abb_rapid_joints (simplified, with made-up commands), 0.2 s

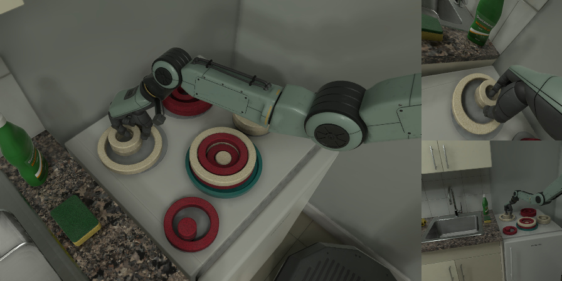R joints -9 42 48 11 -57 -20, 810 168 910, -4 -1 -100, 90 43 -4, 14, tips 19 33 148, 21 80 150, 8 52 89, -13 48 80. Torso joints 740. Base. Camera 358 485 1614, 32 -49 -81, -81 -59 3
MoveAbsJ [-9.0,42.4,47.9,11.2,-57.1,-19.7], v10, fine, tool0;
g_MoveTo 14.3;
Set_thumb [19.5,32.6,148.3];
Set_index [20.6,79.9,150.0];
Set_middle [7.9,52.1,89.2];
Set_ring [-13.3,48.1,79.8];
Set_torso [739.8];
Set_base [0.0,0.0,0.0];

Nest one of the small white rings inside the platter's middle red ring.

MoveAbsJ [-9.0,42.5,46.4,11.4,-55.7,-20.1], v40, fine, tool0;
g_MoveTo 14.4;
Set_thumb [19.5,32.3,148.4];
Set_index [20.4,79.7,149.9];
Set_middle [8.1,52.1,89.2];
Set_ring [-13.3,48.1,79.9];
